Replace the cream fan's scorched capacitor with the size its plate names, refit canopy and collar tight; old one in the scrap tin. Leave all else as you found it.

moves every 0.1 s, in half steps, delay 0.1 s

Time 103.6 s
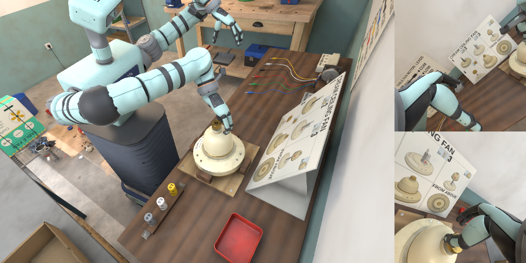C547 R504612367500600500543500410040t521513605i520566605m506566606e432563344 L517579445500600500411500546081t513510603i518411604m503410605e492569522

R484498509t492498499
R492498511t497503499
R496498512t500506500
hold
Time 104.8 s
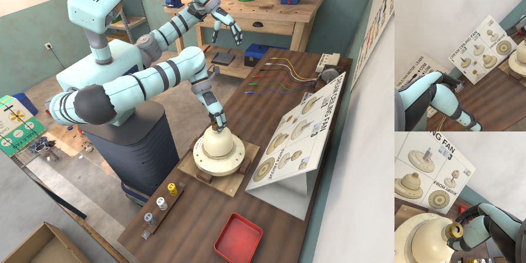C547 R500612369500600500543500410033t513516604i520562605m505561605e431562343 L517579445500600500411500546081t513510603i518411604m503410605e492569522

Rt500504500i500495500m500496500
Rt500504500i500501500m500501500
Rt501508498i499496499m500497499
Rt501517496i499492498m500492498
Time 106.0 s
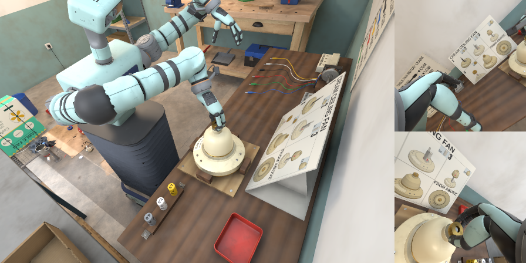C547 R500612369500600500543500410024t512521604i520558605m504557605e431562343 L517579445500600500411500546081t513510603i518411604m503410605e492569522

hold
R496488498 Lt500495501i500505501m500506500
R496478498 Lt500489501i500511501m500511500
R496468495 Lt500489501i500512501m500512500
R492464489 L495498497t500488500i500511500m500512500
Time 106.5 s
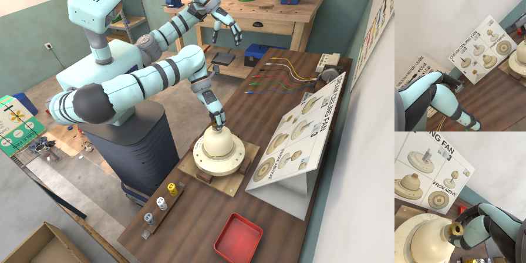C547 R500610369500600500543500410024t512521604i520558605m504557605e431560344 L517579445500600500411500546076t513505604i518417606m503416605e492569522

R484474471500492500500 L493502480500504500500t500489500i500510500m500511500
R474490452500482500500 L489508460500508500500t500489500m500504500
R464500428500476500500 L484514437500512500500t500499500i500500499m500501500
R456506413500472500500 L479520421500516500500t500498500i500502500m500502500
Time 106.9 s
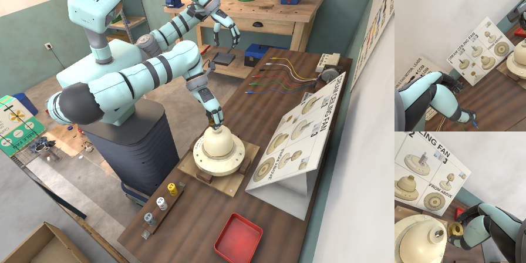C547 R497606363500600500549500413024t512521604i520558605m504557605e425558338 L516580441500600500413500549049t513491605i518430606m504429605e494569519

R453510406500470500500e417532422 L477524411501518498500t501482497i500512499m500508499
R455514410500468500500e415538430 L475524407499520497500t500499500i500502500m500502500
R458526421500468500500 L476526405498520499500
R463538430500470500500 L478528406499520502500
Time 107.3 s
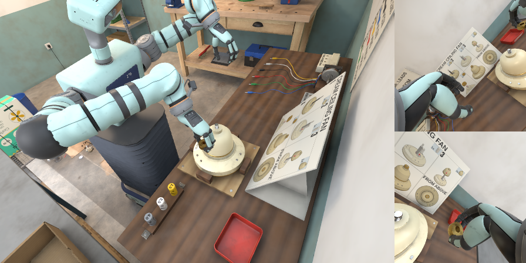C547 R488609343500600500568500426024t512521604i520558605m504557605e407564322 L512586421500600501420500560034t513481604i518437605m504433605e500572503

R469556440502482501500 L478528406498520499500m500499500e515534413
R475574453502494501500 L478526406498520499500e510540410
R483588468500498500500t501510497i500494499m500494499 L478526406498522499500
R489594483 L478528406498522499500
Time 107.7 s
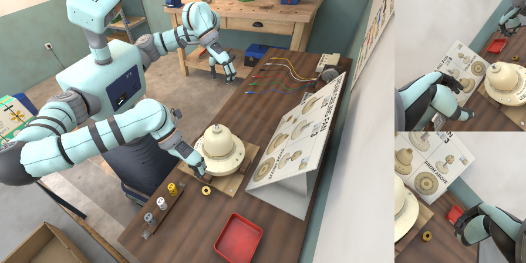C547 R481622330500600501578501437000t514540598i519547602m504546601e394573314 L507592400500600501430499572046t513490605i518432605m504431605e503578484

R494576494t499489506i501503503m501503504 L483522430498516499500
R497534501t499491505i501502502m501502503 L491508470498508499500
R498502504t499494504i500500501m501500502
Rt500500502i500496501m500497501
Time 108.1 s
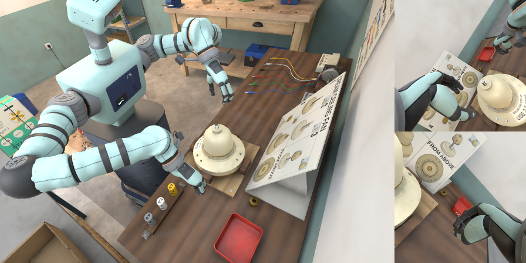C547 R480638327500600500578500437001t513534603i520549605m505547604e394579312 L504597384500600502439499579046t513490605i518432605m504431605e502582471

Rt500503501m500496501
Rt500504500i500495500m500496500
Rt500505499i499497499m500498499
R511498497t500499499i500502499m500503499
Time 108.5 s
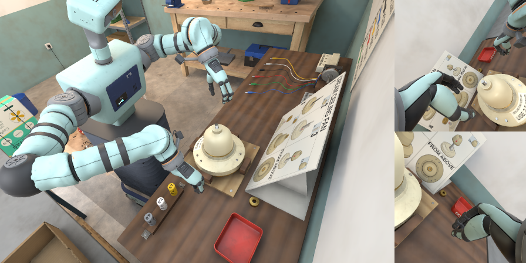C547 R480637327500600500578500437000t513535605i520545606m505543606e394579312 L504597385500600501439500579046t513490605i518432605m504431605e502582471

R529500493502498496500t500488501i502513501m500514501
R548504487505496496500t500477501i501518501m500519501
R564506482506494497500t500477500i500521500m500521500
R578506478506494494500
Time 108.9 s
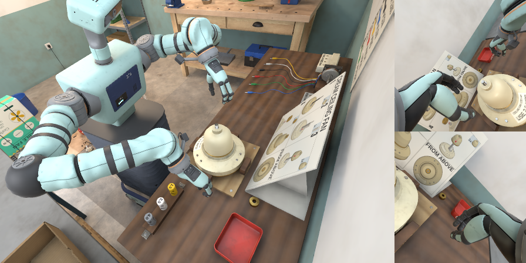C547 R486638325501600502579501438017t513525605i521555606m505555606e398581313 L504597385500600501439500579046t513490605i518432605m504431605e502582471

R586508476506494492500
R586510476509494491500
R585510477509492491500
R575514488505494491500
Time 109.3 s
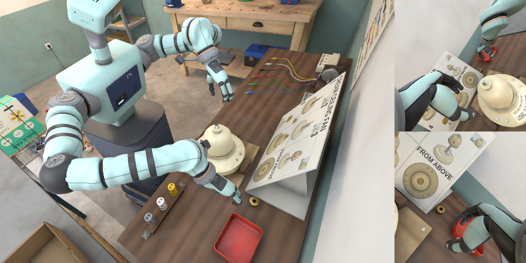C547 R505641320504599509582502442045t513510604i520568605m505568605e410587317 L504597385500600501439500579046t513490605i518432605m504431605e502582471

R560520498
R548520508
R540522515
R528520515
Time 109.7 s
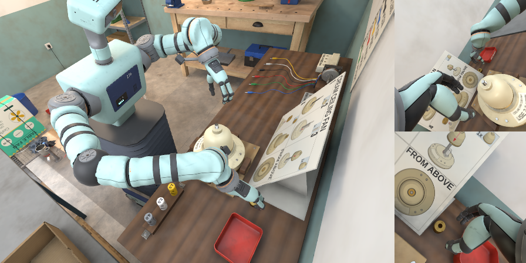C547 R519646318507599512583501445046t513510604i520569605m505568605e422593324 L504597385500600501439500579046t513490605i518432605m504431605e502582471

R518514512
R510508510
R505504507
hold
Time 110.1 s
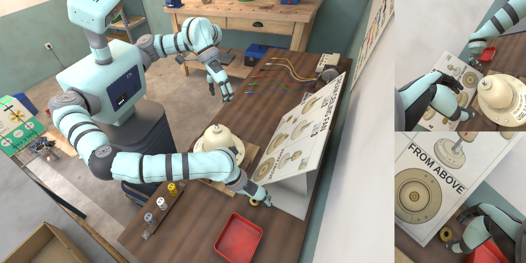C547 R524650321507599512583501445046t513510604i520569605m505568605e427596329 L504597385500600501439500579046t513490605i518432605m504431605e502582471

R498496504
hold
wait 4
R497496505
hold
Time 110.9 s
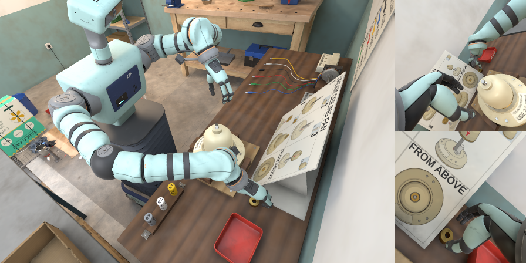C547 R525650321508599512583500445046t513510604i520569605m505568605e427597329 L504597385500600501439500579046t513490605i518432605m504431605e502582471

hold
R498506504
R497518505
R496526507
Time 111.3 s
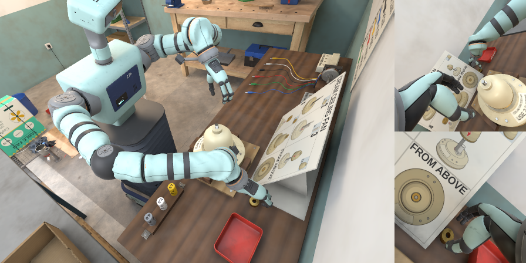C547 R525651322508599512583500445046t513510604i520569605m505568605e428597329 L504597385500600501439500579046t513490605i518432605m504431605e502582471

R496526507
R498522504
R498518504
R496512503
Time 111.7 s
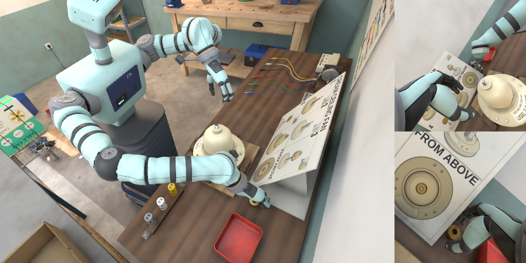C547 R525657322508599512583500445046t513510604i520569605m505568605e428600330 L504597385500600501439500579046t513490605i518432605m504431605e502582471

R496504503
hold
hold
R497498501t500504500i500497500m500497500
Rt500506500i500495500m500495500
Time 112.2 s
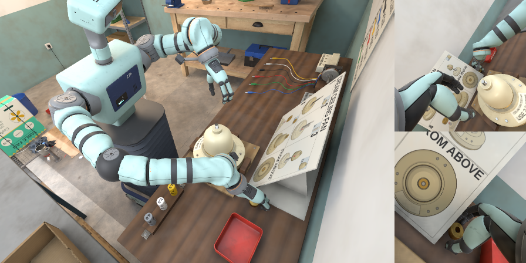C547 R525659323508599512583500444046t513510604i520569605m505568605e428602330 L504597385500600501439500579046t513490605i518432605m504431605e502582471

Ri500495500m500495500
Rt500505500i500495500m500495500
Rt500504500i500495500m500495500
Rt500504500i500495500m500495500
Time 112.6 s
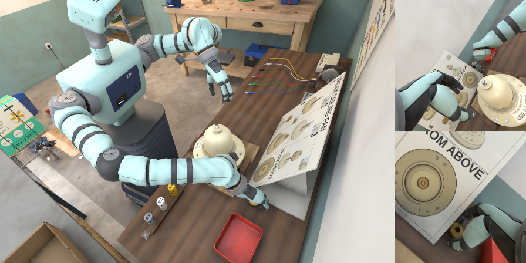C547 R525659322508599512583500445035t513516604i520563605m505563605e428602330 L504597385500600501439500579046t513490605i518432605m504431605e502582471

Rt500504500i500495500m500495500
Rt500504500i500494500m500495500
Ri500497499m500498499
Rt501514497i499494498m500494498
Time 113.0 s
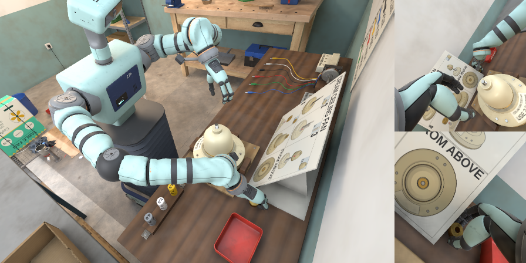C547 R525659322508599512583500445028t513518605i520558606m506559605e428602330 L504597385500600501439500579046t513490605i518432605m504431605e502582471

Rt502524492i498490496m499491496
Rt503527491i498488497m499489496
R496494500i498486496m499487495
R494484499t502525491
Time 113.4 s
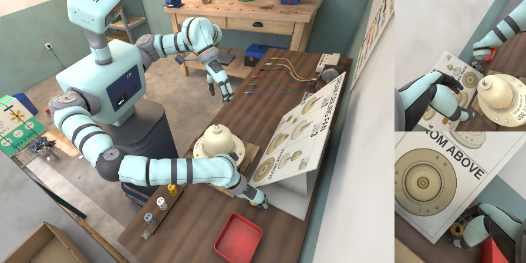C547 R525659322508599512583500445024t513521604i520558605m505558605e428602330 L504597385500600501439500579046t513490605i518432605m504431605e502582471

R492474498
R487462495
R477452492
R450456496
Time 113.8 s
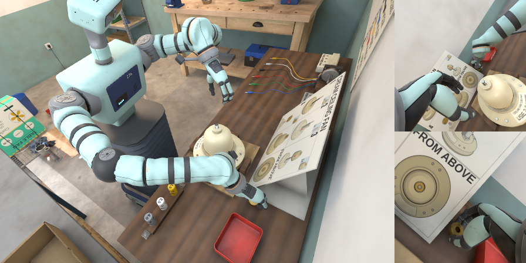C547 R524655321508599512583500444024t513521604i520557605m504557605e426599328 L504597385500600501439500579046t513490605i518432605m504431605e502582471

R423466500 L496498500
R402476504 L491502486500502500500
R393484509 L489506469500504500500
R392494515 L486514454498506499500
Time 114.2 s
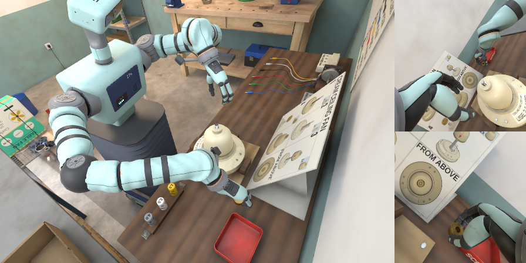C547 R509648321508599511583499444024t513521604i520557605m504557605e412592318 L504598384500600501440500580046t513490605i518432605m504431605e502582470

R396504521 L484524446498508499500
R408518523 L485540451498506499500
R424528523 L486552463498504499500
R450534516 L490552481
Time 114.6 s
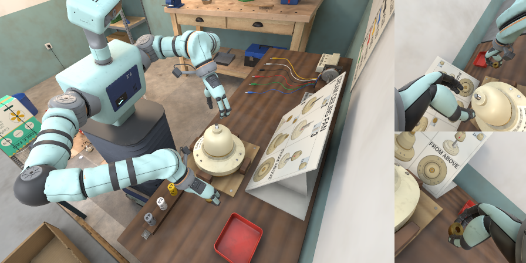C547 R487649324509599511583499444024t513521604i520557605m504557605e394588311 L501604372500600500444500583046t513490605i518432605m504431605e500586461

R474536511 L496544495
R487530507 L498536499
R495520504 L497526501
R499512502 L496516503
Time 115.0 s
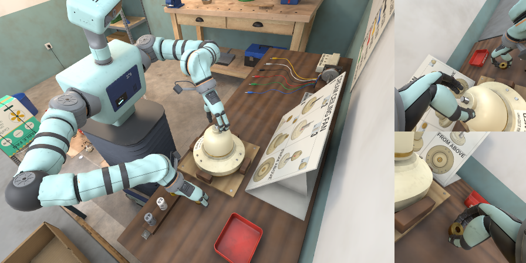C547 R479657326508599512583500444024t513521604i520557605m504557605e389591309 L500614369500600500444500583046t513490605i518432605m504431605e499593459

R499506502 L498510504
hold
Rt501525491i498486496m501488496
R498496504
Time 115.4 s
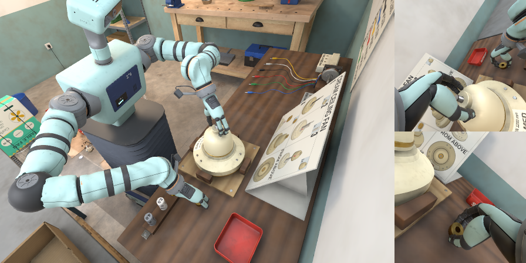C547 R479659326508599512583500444024t513521604i520557605m504557605e389592309 L500618369500600500444500583046t513490605i518432605m504431605e499595459

hold
hold
hold
L500496504
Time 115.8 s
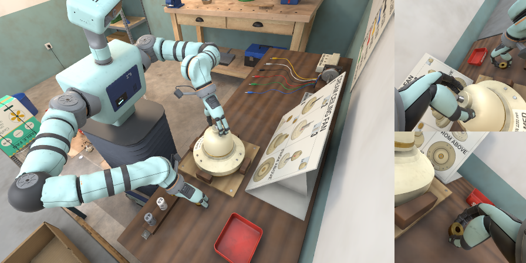C547 R479659326508599512583500444024t512521604i521557605m506558605e389592309 L500618369500600500444500583046t513490605i518432605m504431605e499595459

R501498503 L499494506
hold
hold
hold
R499496502t501516496i498491498m500492498 L500498504t500495500i500505500m500504500
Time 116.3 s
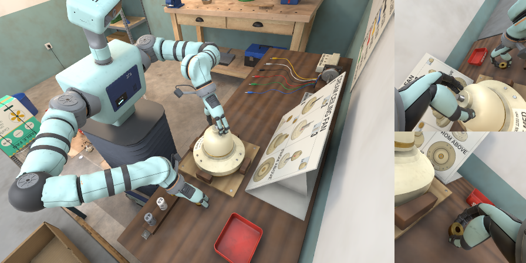C547 R480659326508599512583500444024t512521604i521557605m506558605e390592309 L500617369500600500444500583046t513490605i518432605m504431605e499595459

Rt500503500i500499500m500499500 L502500505m500505500
Rt500499500i500501500m500501500 Lt500495500i500505500m500505500
R500494504t500499500i500501500m500502500 Lt500496500i500505500m500505500
Rt500499500i500502500m500502500 Lt500496500i500505500m500505500
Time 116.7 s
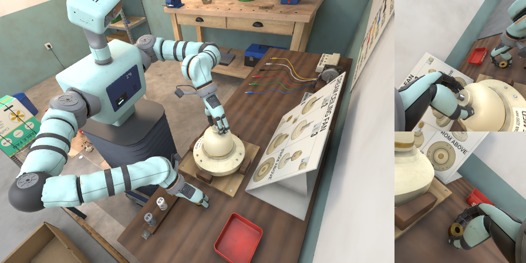C547 R480659326508599512583500444028t512519605i521559606m506559605e389592309 L500618370500600500444500583036t513485605i518437605m504436605e500595460

R499494502t500498500i500502500m500502500 Lt500496500m500505500
R499492502t500493500i500507500m500507500 Lt500500499i500499500m500505500
R498490504t501492500i500508500m500507500 Lt500495499i500503500m500501500
Rt501494500i499506500 L498498504t501484496i500511497m500504498
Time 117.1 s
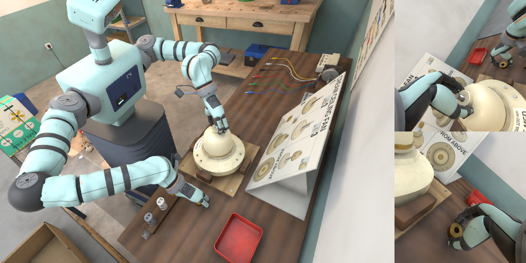C547 R480659326508599512583500445037t512515605i521564606m506564605e389592309 L500618370500600500444500583032t513484605i518438605m503440606e500595460

Lt502478494i499515496m500506497
hold
Rt500501500 Lm500507498
L498494504
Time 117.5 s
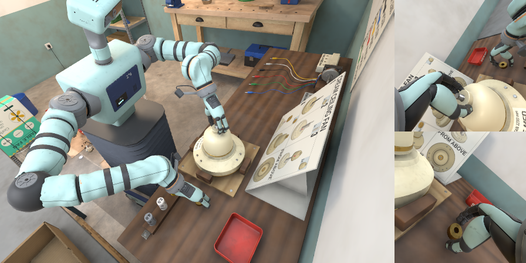C547 R480658326508599512583500445045t513510605i520568606m506568605e389592309 L500618370500600500444500583028t513481604i517440605m503441605e500595460

L498486504
R499494502 L498476504
R499478502 L498462504
R498458504496500503500 L498448504
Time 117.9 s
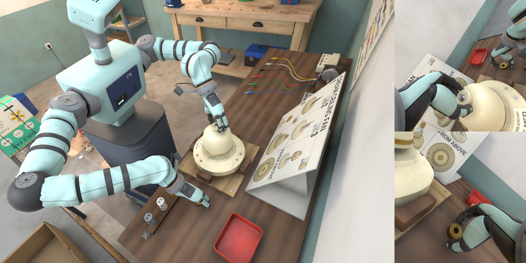C547 R480658326508599512583500445044t513511605i520568606m506568605e389592309 L500615370500600500444500583028t513481604i517440605m503441605e500594460

R498436504494500503500t500499500 L498432504
R500420504494500503500 L500418504t501479494i500515496
R502408505493500505500 L500408504t501476492i500517495m501508497
R502404508492500507500 L501406507t502473491i500519494m501509497
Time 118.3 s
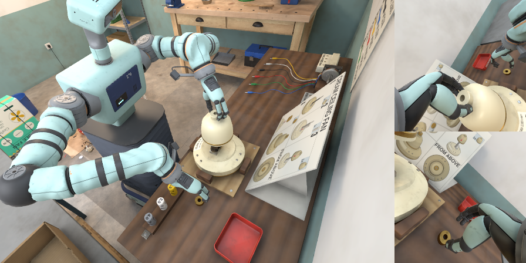C547 R480643326505600508583500445044t513511605i520568606m506568605e389585310 L500599370500600500444500583028t513481604i518440605m503441605e498584458

R505402516491500509500 L511418526t502472490e494462506
R511408531489500508500 L525438550i499519494e507480529
R519424553 L536466572t503472490
R525446572 L541492583
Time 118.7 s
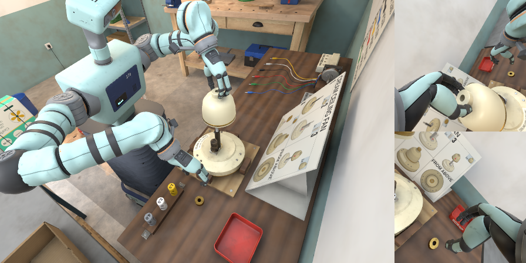C547 R481623331500600501583500445044t513511605i520568606m506568605e392575312 L504584377500600500445500583027t512481604i519441605m504441605e498575460

R529470586 L544502587
R531488589 L545504585
R532500581 L545504585
R528506570 L543504584e511526565
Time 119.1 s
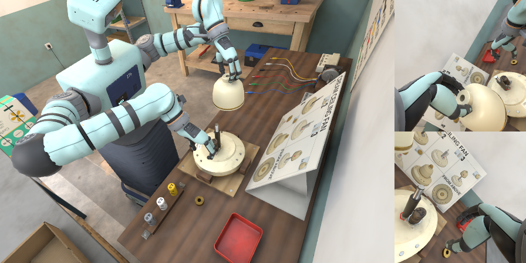C547 R488618349500600500583500444044t513511605i520568606m506568605e405571318 L514585395501600499444501583028t512481604i519441605m504441605e503578477

R526508557 L538502577e506522557
R525508547 L532502567
R518506535 L526500553
R511504522 L519500540t504475492i498517495m500508497
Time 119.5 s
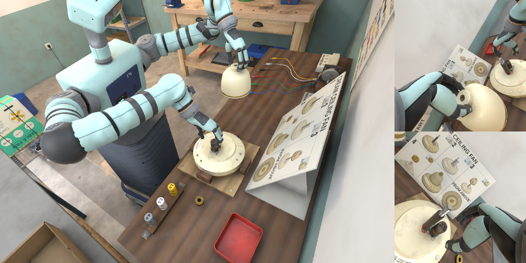C547 R494621361500600500583500445044t513511605i520568606m506568605e416570324 L522586412501600499445501583028t512481604i519441605m504441605e504582492

R507502513 L513500527t504478494i498516496m500507498
R503500506 L507498520t503480495i499514496
hold
L498496504m501506498
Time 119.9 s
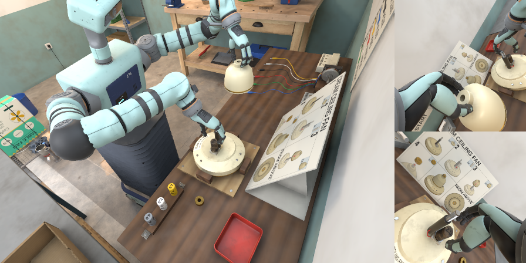C547 R496622363500600500583500444044t513511605i520568606m506568605e420571327 L525586417500600500444501583028t514481604i518440605m503441605e503583498

hold
hold
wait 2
L496496498
R496498498 L495496497
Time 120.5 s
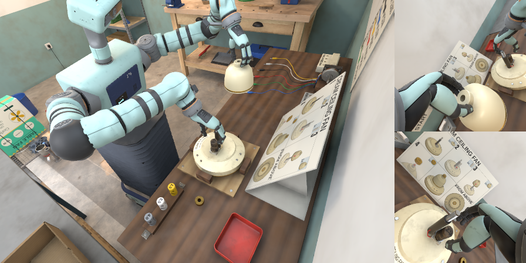C547 R496622363500600500583500445044t513511605i520568606m506568605e420571327 L525586417500600500444500583028t514482605i518441605m504441605e503583498

hold
hold
R497496501
hold
R499504502t500505500i500495500m500495500
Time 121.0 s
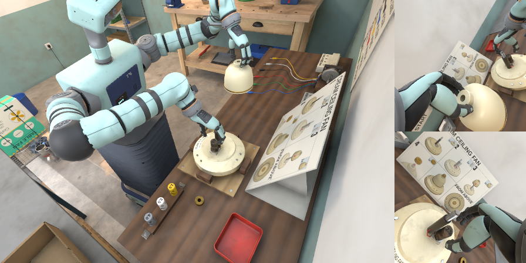C547 R496622363500600500583500445044t513511605i520568606m506568605e419571326 L525586417500600500444500583028t514482605i518441605m504441605e503583498

R502516505
R502524505t500505500i500495500m500495500
R500526504t500505500i500494500m500495500
R498520504t500504500i500494500m500495500
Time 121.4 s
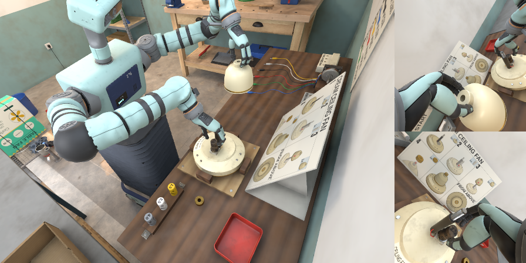C547 R496626364500600500583500445034t513515605i520563606m506562605e421573327 L525586417500600500444500583028t514482605i518441605m504441605e503583498

R499512502t500505500i500494500m500495500
R497506501t500505500i500494500m500494500e504516497
Rt500505500i500494500m500494500
Rt500505500i500499500m500499500
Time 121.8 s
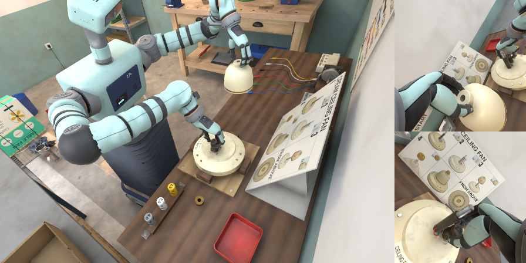C547 R496629364500600500583500445022t513521605i520556606m506556606e422575327 L525586417500600500444500583028t514482605i518441605m504441605e503583498

Rt500501499i500497499m500499499
R497498501t500511497i499493498m499494498 L497496501
Rt501520493i498488496m499489496
Rt502523492i498486496m499488495
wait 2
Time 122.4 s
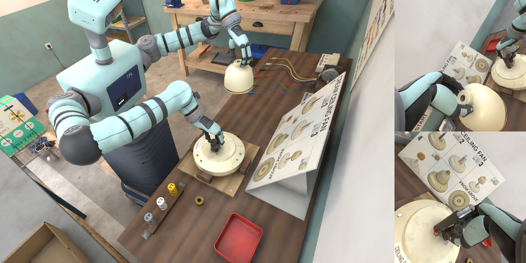C547 R497629364500600500583500445017t513524604i520553606m505554605e422576327 L525586417500600500444500583028t514482605i518441605m504441605e503583498

R497492501t501518494i498490497m500491497
R497488501
R497484501t502520493i498489496
R496478500t502522492i498487495m500489495
R495474502t502525490i498486495m500488494 L495496502500500500500
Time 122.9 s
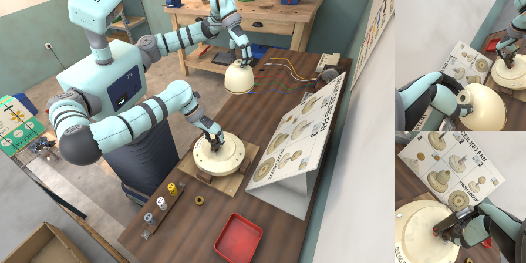C547 R497629364500600500583500445018t513523604i520553606m505554606e422575327 L525587417500600500444500583028t514482605i518441605m504441605e504583498

R495470502t502526490m500487494
R497470496t502519493i498490496m500491496
R498468490t502518494i498490497
R499470472498500499500
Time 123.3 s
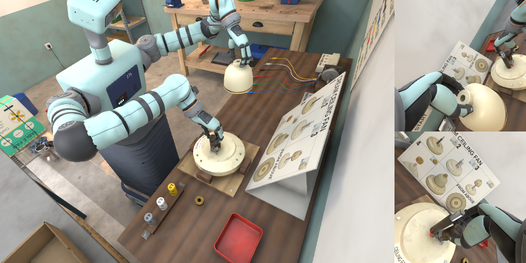C547 R496623364500600500583500445017t513523604i521553605m505553605e420572327 L525586417500600500444500583028t514482605i518441605m504441605e503583498

R500476453496500495500t502519494 Lt501479494
R503488431494498490500
R505498414493498487500
R505502405493498487500t502520493i498489496
